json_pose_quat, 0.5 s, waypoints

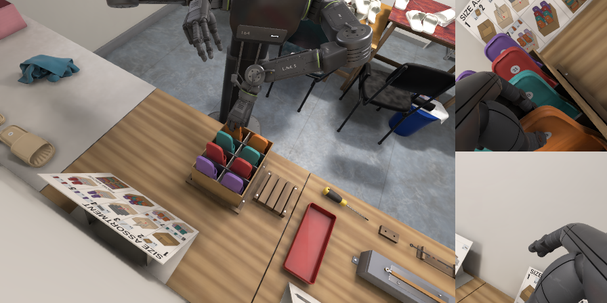R 508 -184 1324, 48 42 -77, 87 -30 38, 81, tips 13 -10 103, 20 85 106, 5 89 105, -8 34 55, -18 33 50. L 469 -91 985, 1 4 -100, -87 50 1, 8, tips 11 -29 104, 19 -49 105, 5 -50 105, -8 -36 47, -18 -35 43. Base. Camera 1003 -183 1690, -51 9 -86, -1 99 11
{"right": {"position": [0.508, -0.184, 1.324], "rotation": [0.013, -0.732, -0.590, -0.340], "gripper": 0.081, "thumb": [0.013, -0.010, 0.103], "index": [0.020, 0.085, 0.106], "middle": [0.005, 0.089, 0.105], "ring": [-0.008, 0.034, 0.055], "little": [-0.018, 0.033, 0.050]}, "left": {"position": [0.469, -0.091, 0.985], "rotation": [0.012, -0.502, 0.865, 0.014], "gripper": 0.008, "thumb": [0.011, -0.029, 0.104], "index": [0.019, -0.049, 0.105], "middle": [0.005, -0.050, 0.105], "ring": [-0.008, -0.036, 0.047], "little": [-0.018, -0.035, 0.043]}, "base": [0.000, 0.000, 0.000]}

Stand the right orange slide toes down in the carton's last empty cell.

{"right": {"index": [0.020, 0.089, 0.104], "ring": [-0.008, 0.033, 0.055], "little": [-0.018, 0.033, 0.049]}, "left": {"position": [0.469, -0.091, 0.980], "rotation": [0.041, -0.522, 0.851, 0.024], "gripper": 0.000, "thumb": [0.012, -0.042, 0.099], "index": [0.018, -0.042, 0.103], "middle": [0.004, -0.044, 0.102], "ring": [-0.009, -0.036, 0.047]}}
